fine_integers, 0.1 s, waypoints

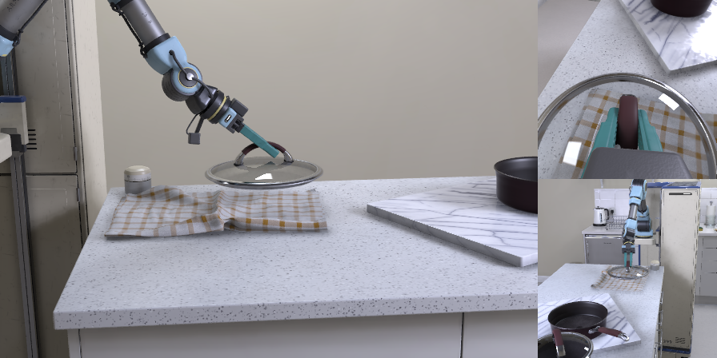R 826 -98 123, 76 15 -64, 19 -98 -1, 20. Camera 839 -1785 477, -1 97 -24, 100 1 -1
82617,-9800,12336,-27525,-2542,-12947,2032

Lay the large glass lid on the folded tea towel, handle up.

77913,-12056,12275,-27577,-2526,-12814,0
